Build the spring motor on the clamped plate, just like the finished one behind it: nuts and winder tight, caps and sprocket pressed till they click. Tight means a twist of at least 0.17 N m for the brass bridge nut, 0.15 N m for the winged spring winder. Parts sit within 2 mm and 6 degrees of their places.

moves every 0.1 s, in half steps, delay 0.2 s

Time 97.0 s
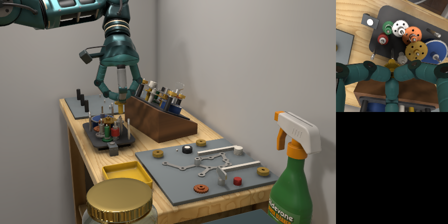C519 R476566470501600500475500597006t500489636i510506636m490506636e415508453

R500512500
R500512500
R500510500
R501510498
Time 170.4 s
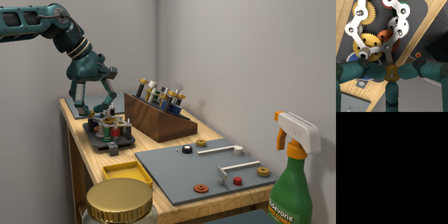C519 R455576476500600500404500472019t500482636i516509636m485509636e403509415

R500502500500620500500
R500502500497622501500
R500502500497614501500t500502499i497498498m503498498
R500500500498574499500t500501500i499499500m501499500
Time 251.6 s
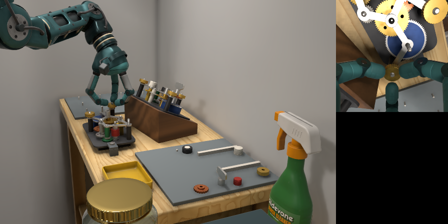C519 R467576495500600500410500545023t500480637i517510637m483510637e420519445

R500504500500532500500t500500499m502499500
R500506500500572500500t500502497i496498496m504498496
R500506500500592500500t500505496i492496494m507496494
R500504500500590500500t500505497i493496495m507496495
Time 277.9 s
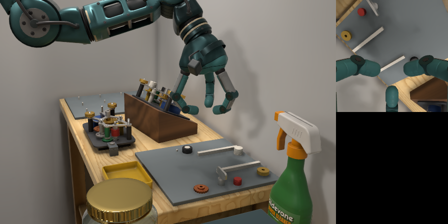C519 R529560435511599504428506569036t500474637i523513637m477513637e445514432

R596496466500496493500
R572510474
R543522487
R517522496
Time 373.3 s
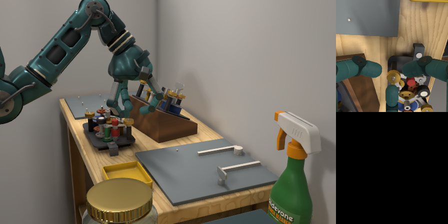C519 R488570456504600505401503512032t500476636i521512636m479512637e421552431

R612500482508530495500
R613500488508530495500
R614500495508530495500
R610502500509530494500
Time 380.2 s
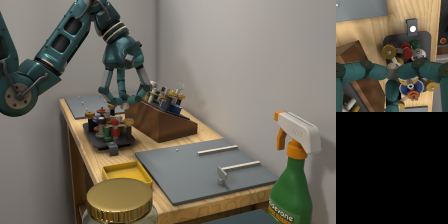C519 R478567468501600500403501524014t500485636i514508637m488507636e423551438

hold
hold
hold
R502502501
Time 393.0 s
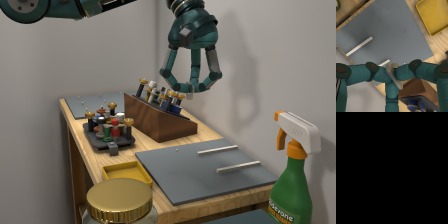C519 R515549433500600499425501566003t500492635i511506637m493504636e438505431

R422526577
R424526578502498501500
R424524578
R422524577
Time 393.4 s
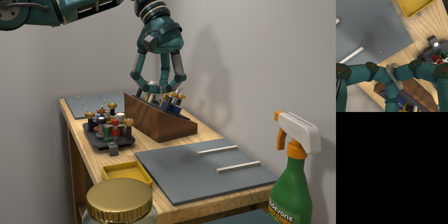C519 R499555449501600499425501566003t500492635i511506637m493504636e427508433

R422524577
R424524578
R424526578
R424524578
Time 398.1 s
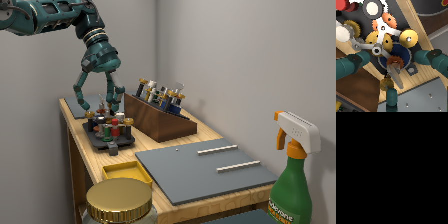C519 R463572486501600502424499564070t500457651i538522652m463522651e417508439

R505500503498492499500
R505500503497492501500m499501500
R504498505499492502500
R504498505500492500500
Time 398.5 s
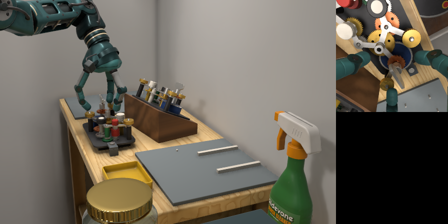C519 R464572486501600502421500561070t500457651i538522652m463521651e417508439

R505498503500492500500
R505496503500492500500
R504496505500492500500
R503496507500492500500
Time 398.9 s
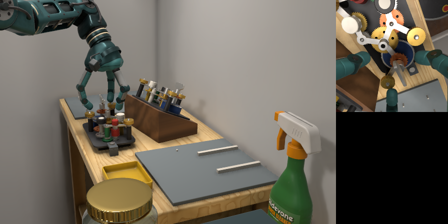C519 R464572487500600501417500556070t500457651i538522652m462522651e417508439

R502496504498492499500
R502494504498492499500
R501494506500492500500
R503494507500492500500
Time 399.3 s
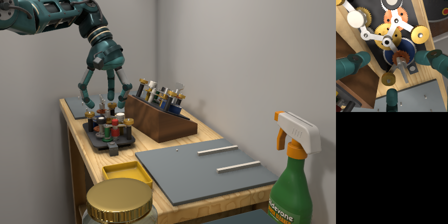C519 R465571488500600501414500551071t500457651i538522652m462522651e417508439

R503494507500492500500
R503492507500492500500
R503492507500492500500
R502494513500494500500
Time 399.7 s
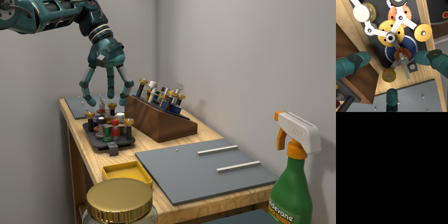C519 R466570489500600500411500546071t500457651i538522652m462522651e418508440

R500498523
R505500529
R517500529
R527500521
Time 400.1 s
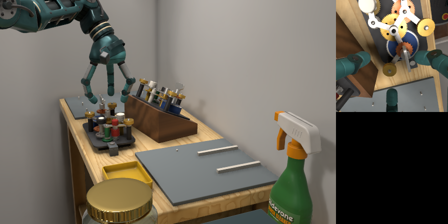C519 R466569492500600500409500542071t500457651i538522652m462522651e418508441

R531500510
R533498497i497498499
R531500484i496498499
R524500473i495497499
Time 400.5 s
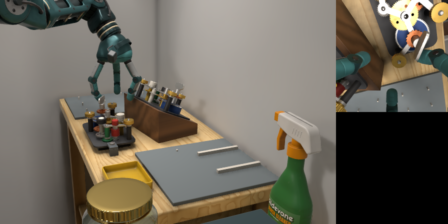C519 R471569496500600500409500542072t500457651i541523652m462522651e422506447

R515500465t500496501
R502502459t500496501m501499500
R485504463
R473504472i503502501
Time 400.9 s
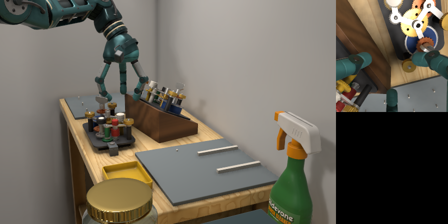C519 R475568493500600501410500543067t500458651i534520650m461522651e422507445

R463504487t500501500i504502501
R463502503t500501500i505503501
R468500518i505503501
R479500527i505503501
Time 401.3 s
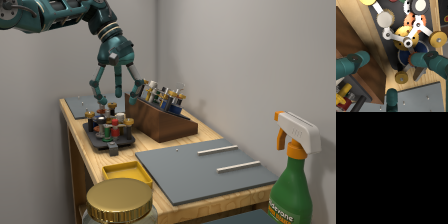C519 R471569487500600500410500543068t500456651i534520651m462522651e419508439

R491500534
R503500533
R516498531
R527500521i498499499
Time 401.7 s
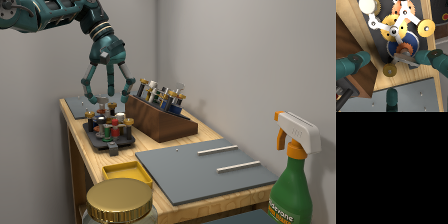C519 R466569492500600500409500542072t500457651i540523652m462522651e418508441

R533500511i496498499
R535500496i495497499
R531500484i494497499
R521500473i494496499
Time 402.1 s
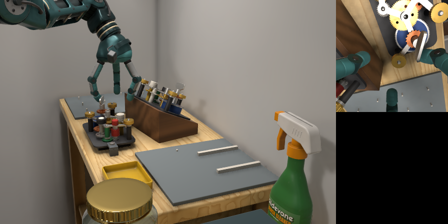C519 R470569496500600500409500542074t500457651i542524652m462522651e422506447

R515500465t500496500i494497499
R501502461t500495500
R485504463
R472504473t500499500i503501501
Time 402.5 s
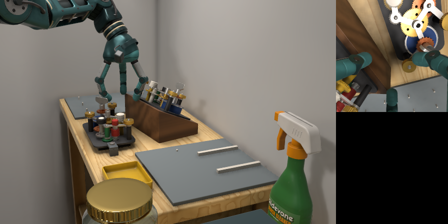C519 R475568493500600501410500543067t500458651i534520650m462522651e422506445

R463502487t500501500i504502501
R461502502i505503502
R469500516i505503501
R480500525i505503501
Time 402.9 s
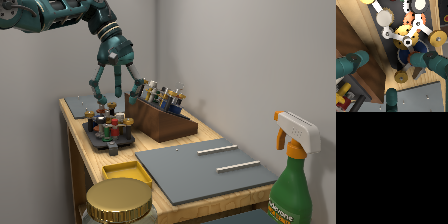C519 R471569487500600500410500543068t500456651i533519650m462522651e419508439

R491500534i504502501
R502500534
R516500531
R527500521
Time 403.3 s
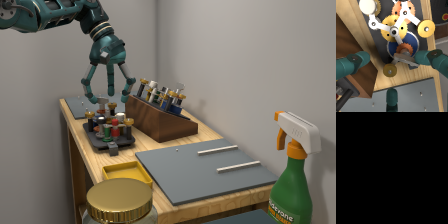C519 R466569492500600500409500542072t500456651i539523652m462522651e418508441

R533500511i497498499
R535498496
R531500484i494497499
R523500474i494497499
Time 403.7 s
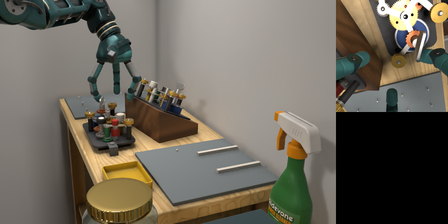C519 R470569496500600500409500542074t500456651i543525652m462522651e422506447

R513500463t500497501i494497499
R501502461t500496501
R485504463
R472504473i502501500
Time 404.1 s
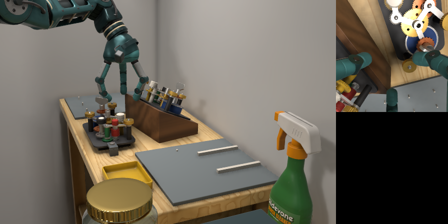C519 R475568493500600501410500543067t500458651i535520651m462522651e422507445

R463502487i504502501
R463502503i505503501
R469502516i506503501
R478500520i505503501
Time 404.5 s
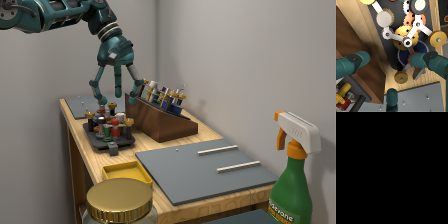C519 R471569487500600500410500543067t500456651i533519650m462522651e419508439

Ri504502501
hold
hold
R500500500
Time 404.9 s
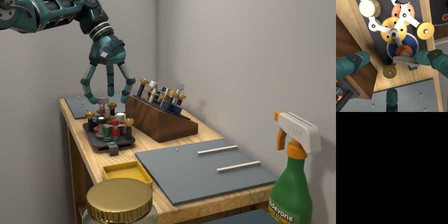C519 R466569490500600500409500542072t500456651i539522651m462522651e418508440

R500500504
R499500509i499500500
R502500513
R502500513i498499499
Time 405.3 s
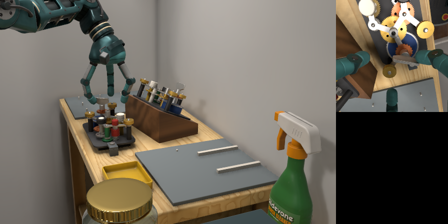C519 R466569491500600500409500542072t500456651i540523652m462522651e418508440

R503500514
R504500512i497498499
R505500510
R506500509
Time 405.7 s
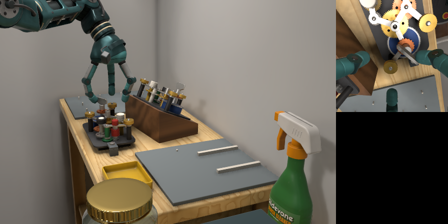C519 R467569493500600500409500542072t500456651i540523651m462522651e419508442

R508500510i496498500
R508500510
R509500508
R510500506i495497499
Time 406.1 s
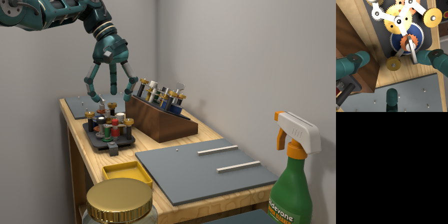C519 R468569495500600500409500542072t500456651i540523651m462522651e420507444

R511500505i494497499
R512500503
R512498503i493496499
R513498501
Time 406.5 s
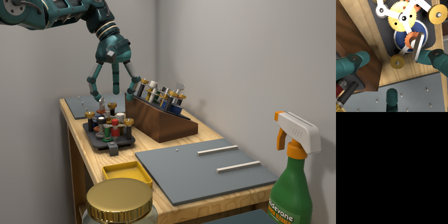C519 R469569496500600500409500542072t500456651i540523651m462522651e421507446

R513500498i493496499
R512500496i493496499
R513500494
R514500492i492496499
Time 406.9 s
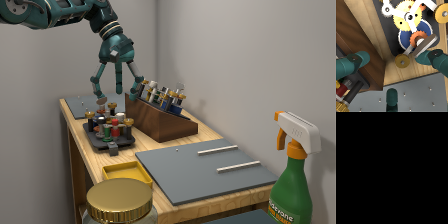C519 R471569496500600501410500543072t500456651i539523651m462522651e422506446

R514500492
R514500490i491495498
R514500485
R515500483i490494498
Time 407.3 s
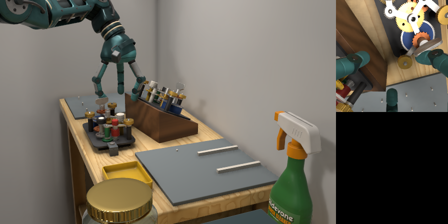C519 R472569496500600501410500543072t500456651i540523652m462522651e422506446

R504500498500500500500
Ri490494498
hold
hold
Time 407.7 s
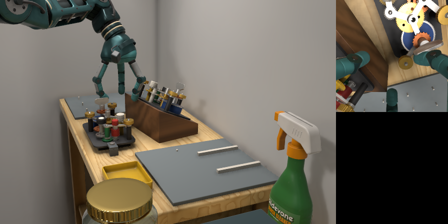C519 R473568496500600501411500545068t500456651i534520651m462522651e422506446

Ri499499500
R501502498i501500500
R499502497i502501501
R494504501499496502500i504502501
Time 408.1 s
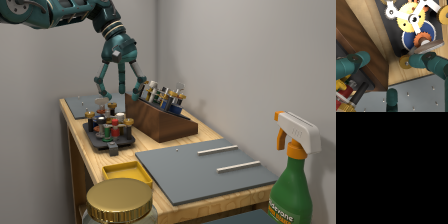C519 R473568495500600501410499545065t500457651i531518650m462522651e423506446

R488504504497492501500t500502497i503502497m502499497
R486492503t500507492i499499490m507496490
R489478498498494499500t500511487i494496487m510494486
R490478489500488500500t500511488i492496489m510494488
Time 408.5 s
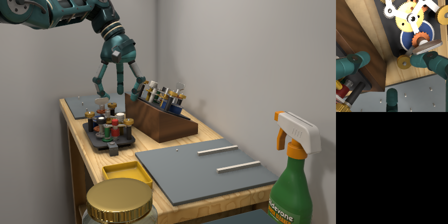C519 R472569496500600500409500542065t500458650i533519649m464521650e422506447

R488490481500478500500t500509493i492495495m509495494
R486498477500474500500i492495498m509495498
R484500476500474500500t500503499i495497500m505497499
R484500476500476500500t500503499i496497500m505497499
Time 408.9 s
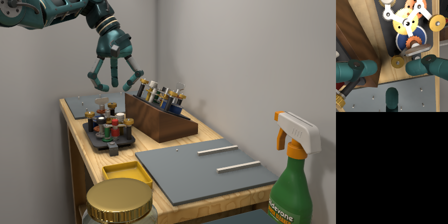C519 R469565493500600500405500532040t500471637i524514637m475514637e420507443

R484500476500476500500t500505499i497498500m503498500
R481500477502476501500t500502500i499500500m501500500
R481500477502476501500t500505498i495497497m505497497
R486504477500476500500t500501500i499500500m501499500
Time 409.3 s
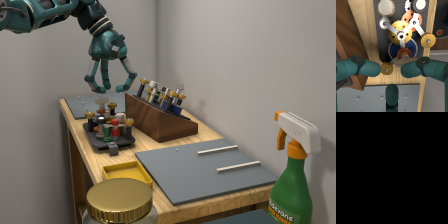C519 R466565489500600500401500514029t500475636i518511637m481511636e415509435

R487510480500478500500t500501500i498499499m502499499
R491520488500486500500t500506497i492495495m508495495
R496528495t500500501i500500501m500500501
R498532499t500505498i495497497m505497497
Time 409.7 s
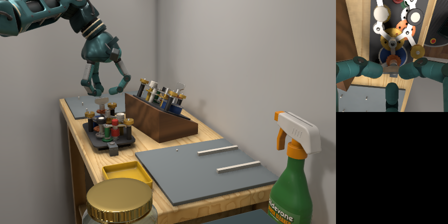C519 R463567484500600500400500498024t500477636i516509635m483510635e411510428

R500530500t500499502i505503503m495503503
R501522498m495503504
Rt500503502i499499503m498501507
Rt500505501i497498502m497502508
